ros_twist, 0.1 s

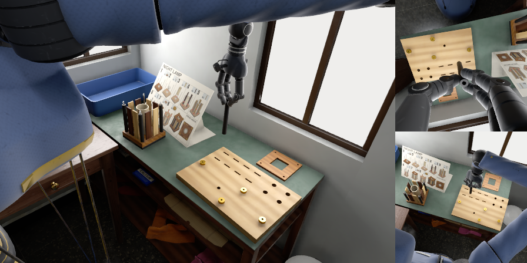R 671 -263 1123, 2 5 -100, 44 90 5, 1, tips 0 -13 175, 15 8 177, -15 14 177. Camera -178 -670 1611, 70 44 -56, 56 -83 5

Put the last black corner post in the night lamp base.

twist: {linear: {x: 0.008, y: 0.071, z: 0.007}, angular: {x: 0.01, y: 0.00, z: -0.09}}
gripper: {position: 0.000}
thumb: {thumb_x: 0.000, thumb_y: 0.000, thumb_z: 0.000}
index: {index_x: 0.000, index_y: 0.000, index_z: 0.000}
middle: {middle_x: 0.000, middle_y: 0.000, middle_z: 0.000}
